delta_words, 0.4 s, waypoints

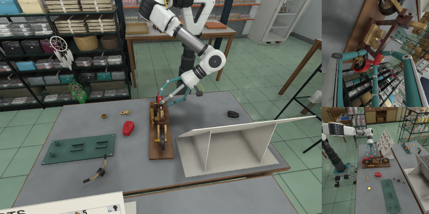R 12 469 533, -70 71 -4, -71 -70 -4, 51, tips 0 -39 199, 24 14 201, -25 13 201. Base. Camera 1411, 0 69 72, 100 0 0

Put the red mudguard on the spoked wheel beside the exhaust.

R down 1 open 13t500500500i512507500m489507500 B500500500
